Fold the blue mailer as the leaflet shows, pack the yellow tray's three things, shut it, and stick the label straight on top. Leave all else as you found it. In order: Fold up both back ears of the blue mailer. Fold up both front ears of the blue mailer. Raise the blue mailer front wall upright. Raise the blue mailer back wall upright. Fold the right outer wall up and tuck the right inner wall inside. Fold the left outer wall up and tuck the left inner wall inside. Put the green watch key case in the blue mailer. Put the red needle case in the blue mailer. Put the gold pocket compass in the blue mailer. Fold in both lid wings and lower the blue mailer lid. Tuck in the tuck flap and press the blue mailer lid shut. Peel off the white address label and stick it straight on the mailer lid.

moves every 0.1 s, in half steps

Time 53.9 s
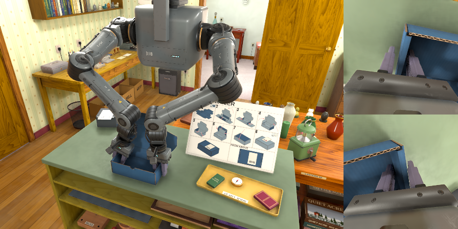C528 R435685478471594515412467534033e405574493 L486685458505600501407504537030e542575444

R500498500500500500500 L500498500
R503484499494500486500 L499486502501500503500
R506466497490500472500 L497464501502500505500
R505452496489500469500 L496432500502500505500
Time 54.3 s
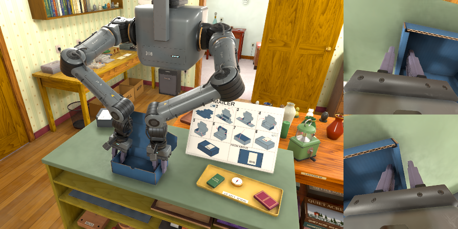C528 R436680478483598511409481535033e396571496 L485679459503600502407502537030e544573443

R506448497489500474500 L500412500503498504500
R505446498491500475500 L500438500
R505448498492502477500
R500468500496502486500
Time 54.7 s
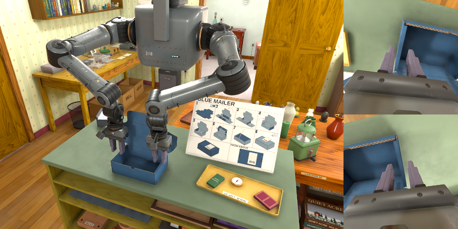C528 R437669478500600503407499537033e381564505 L485669459501600503407500536030e548566442

L500502500
hold
R502502501500500500500 L500500500
R497498501 L505498498
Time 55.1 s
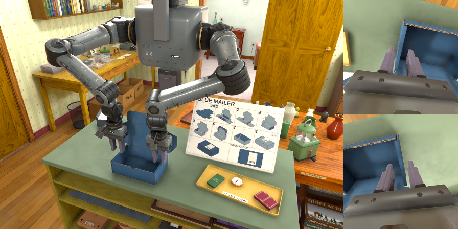C528 R437668478501600503407500537033e380563506 L485668459502600503407500536030e548566442

R484476505 L532490490e533482497
R468454510 L562482481500502500536
R453456516501504498500 L581488475500506500500
R442470524501512494513 L591498473499510502500
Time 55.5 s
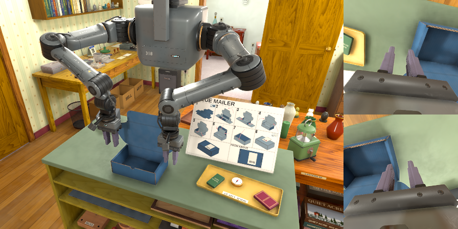C528 R429660480502600503408501539033e373558511 L500666454501600503408500539030e560562442

R436480527503522490500e439478569 L594504475499518502500
R436484527504528488500 L594508480499524502500
R441484535504530488500 L595514487497524501500
R452484547503532486500 L595520496498524499500e581490531
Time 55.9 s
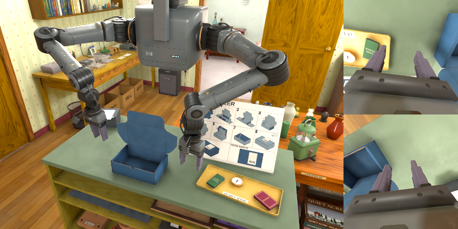C528 R416656488512599504419508558046e361555528 L521668450501600501416500554066e581560447

R475486559503532486500 L596524498498524499500e578492537
R499488567503532486500 L594524498499526502500e577494543
R516492569503530486500 L598524499499526502500e581500552
R517492570504530488500 L589520499497522501500e577506556
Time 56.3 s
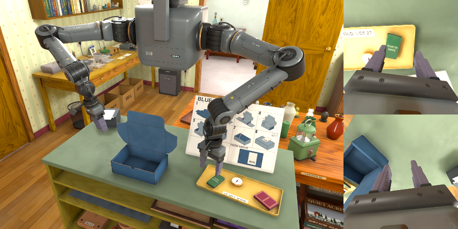C528 R416654502523597501436514576046e353555547 L542673450500600500428500569066e598559456

R523490568505532487500 L556514500498514499500e547510539
R527490564503532486500 L519504499
R542488540503532486500 L499500497
R557488516504530488500
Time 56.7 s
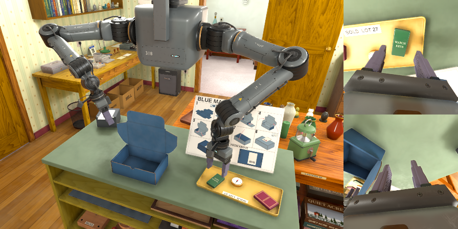C528 R424651514533594497458518589046e350557562 L546674450500600500431500572066e604560461

R540492501502518492500
hold
hold
hold
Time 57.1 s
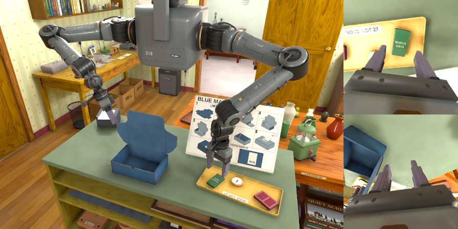C528 R427650513535594495464518591046e350557561 L546674449500600500431500572066e604560461

L501530498
L499558497
L500560500
L500544500
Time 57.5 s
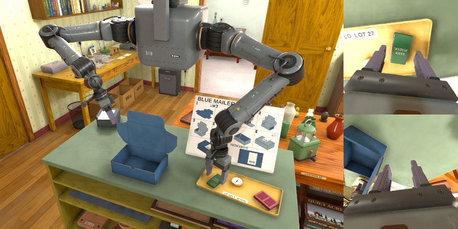C528 R427650513535594495463518591046e350557561 L546685449500600500431500572066e601564459

L500528500
L500518500
hold
hold
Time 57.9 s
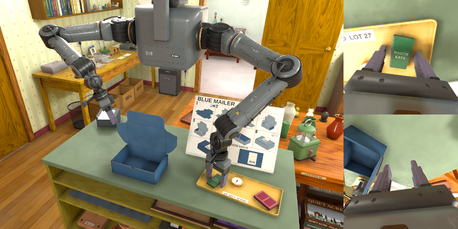C528 R427650513535594495463518591046e350557561 L546688449500600500431500572066e599567458

L500500500500500500471
hold
hold
hold
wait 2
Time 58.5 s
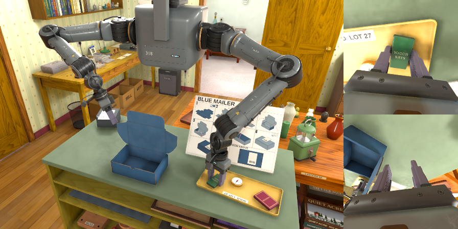C528 R427650513535594495463518591046e350557561 L546688449500600500431500572042e599567458

hold
hold
L500500500500500500494
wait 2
L500484500
L498466499
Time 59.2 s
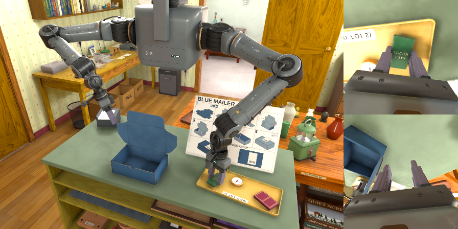C528 R427650513535594495463518591046e350557561 L546686449500600500431500572041e600566459

L489436499500496500500
L475416500500492500500
L443428501500488500500e475472475
L410454503500484500500
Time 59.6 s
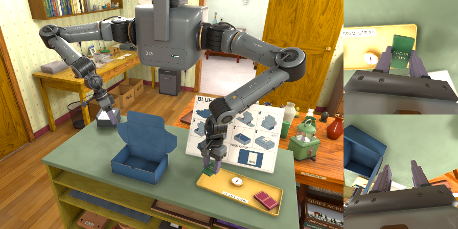C528 R427651513535593495463518591046e350557561 L537671449500600499426500567041e600560458

L393468502500484500500
L392474504502484501500
L393478509502482501500
L392482516500482500500
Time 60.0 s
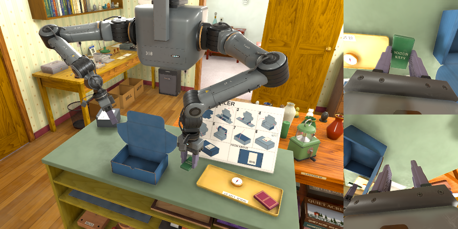C528 R427650513535594495463518591046e350557561 L513665451500600500417500556041e581561447

L394488525500482500500e395506467
L397494536500484500500
L398498539500484500500
L398500543500482500500
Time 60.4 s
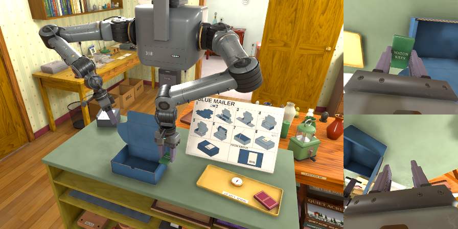C528 R427650513535594496463518591046e350557561 L491664459500600500411500545041e558564442

L399500542500482500500
L399500542500484500500e386500506
L399500542499490502500e385488512
L399500542e392494520
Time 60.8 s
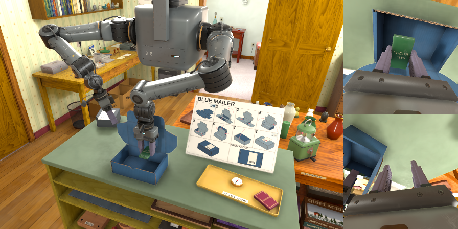C528 R427650513535594495463518591046e350557561 L468664468500600500407500536041e533565443

L401502543
L404510540
L431544527500500500500
L463578514
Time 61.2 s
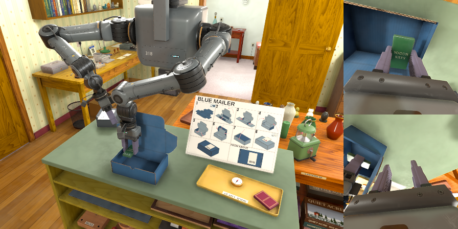C528 R427650513535594496463518591046e350558561 L451671476500600500407500536041e513569451

L488588505
L497580501e495554522
L500558500
L500536500
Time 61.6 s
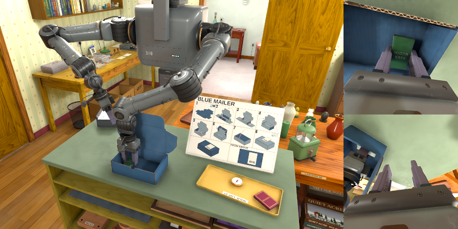C528 R427650513535594496463518591046e350557561 L450686477500600500407500536041e510580456

L501518498
L500510500500500500510
L500506500500500500507
hold
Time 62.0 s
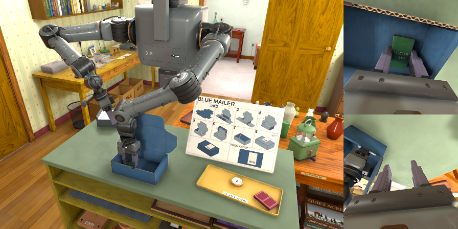C528 R427650513535594495463518591046e350557561 L450688476500600500407500536042e510582457

hold
hold
hold
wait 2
L500452500
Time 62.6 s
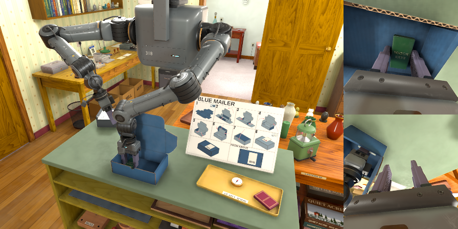C528 R427650513535594495463518591046e350557561 L450688476500600500407500537048e510582457

L503406499
L517396489
L541414483e538434461
L570448471e557438460
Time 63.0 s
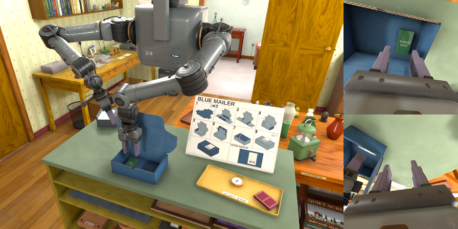C528 R427651513535593495463518591046e350558561 L454668475499600499407500537048e516569449

L593480461e583462462
L604496458501494498500e598482468
L604500458501490498530e603490475
L602500457500484500500e609490483
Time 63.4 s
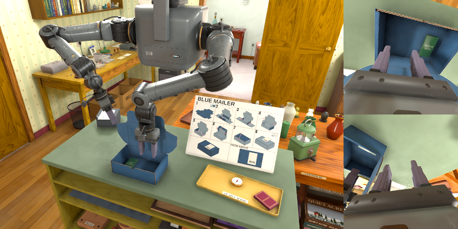C528 R427650513535593495463518591046e350558561 L475666466500600500406500533048e536564442

L604500458500478500500e609486490
L604502458500478500500e609488499
L601502458500478500500e610488506
L603500459501476498500e606486513
